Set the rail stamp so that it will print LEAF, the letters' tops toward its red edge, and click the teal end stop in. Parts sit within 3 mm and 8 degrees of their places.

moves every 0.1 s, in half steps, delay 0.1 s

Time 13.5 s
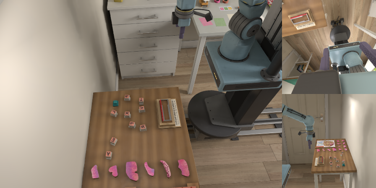C552 R538626422499600500495500600072e605542457

hold
B501500504
B503500514
B506500528
B509500541
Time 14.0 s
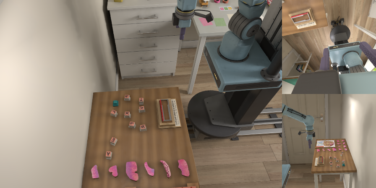C552 R539626419499600500492500600072e604542456

B512499553
B514499561
B516499568
B517497573
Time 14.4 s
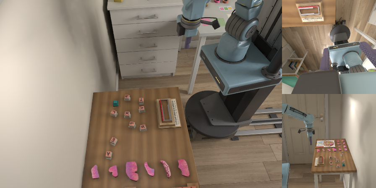C552 R542626404499600500476500597072e601542451

B517496575
B516495572
B514495566
B512496559
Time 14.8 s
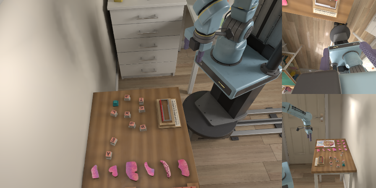C552 R551626385499600500455500589072e598542444

B510495550
B507496538
B505497525
B502498511
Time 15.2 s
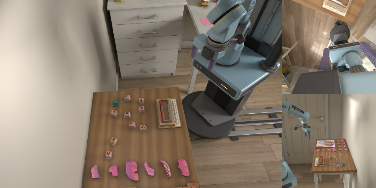C552 R558626375499600500443500582072e596542440

hold
hold
hold
hold
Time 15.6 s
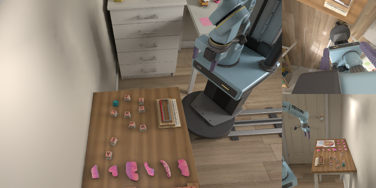C552 R559626375499600500442500581072e596542439

R490508499500498500460
R476518496501494498500
R455534490501486498500
R435548485500480500500
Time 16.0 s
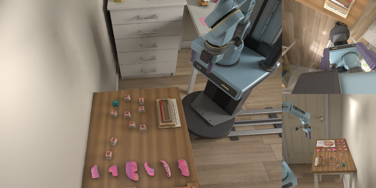C552 R553630374500600500437500578052e592543435

R415564482500474500500
R397576480500470500500
R383586477500466500500
R383586477499466502500
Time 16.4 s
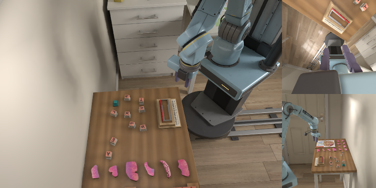C552 R535644369501600501424500565032e580549426

R383588477499466502500
R381588477497466501500
R383588477497466501500
R387588479500466500500
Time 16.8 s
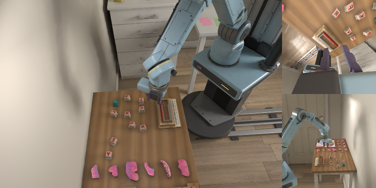C552 R509663364500600500409500543032e558563414

R403588480500472500500
R425582484497478501500
R448570490497484501500
R469556493499490502500
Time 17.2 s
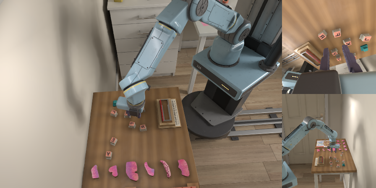C552 R490681360501600500403501523032e539583408

R487536495
R497522497
R500510500
R500502500
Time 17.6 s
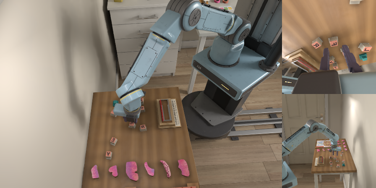C552 R487689359500600500402500521032e535590406

hold
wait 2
R501512503
R501526504500498500500
R501536504
